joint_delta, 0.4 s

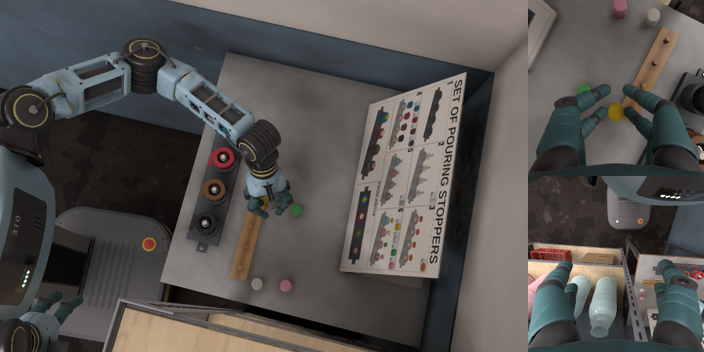R joints 106 42 -54 132 -46 113 -167, 234 -134 348, 0 0 -100, 0 100 0, 112, tips 19 -66 131, 19 66 131, -19 66 131, -19 -66 131. L joints 46 46 -46 92 -104 79 -126, 541 197 64, 17 -39 -91, -92 -38 -1, 15, tips 19 16 131, 19 -14 130, -19 -19 131, -19 19 131. Torso joints 686. Base. Camera 573 -37 1295, -5 24 -97, 99 16 -1

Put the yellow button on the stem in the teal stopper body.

R500500499500499501500500t500500500i500500500m500500500r500500500 L387737604642646472472506t500502501i500496501m500501500r500499500 B500500500
